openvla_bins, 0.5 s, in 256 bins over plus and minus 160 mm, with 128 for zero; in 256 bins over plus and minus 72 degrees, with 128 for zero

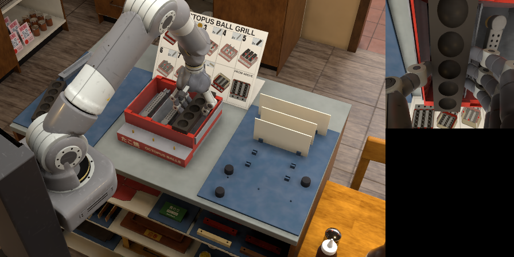R 6 -73 1722, 1 69 72, -88 -34 34, 52, tips 0 -39 175, 30 36 178, 0 36 178, -30 36 178. Base. Camera 2146, -1 -70 -72

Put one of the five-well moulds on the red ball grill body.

128 129 129 128 128 128 99 128 101 136 128 145 131 128 145 131 128 145 131 128 128 128
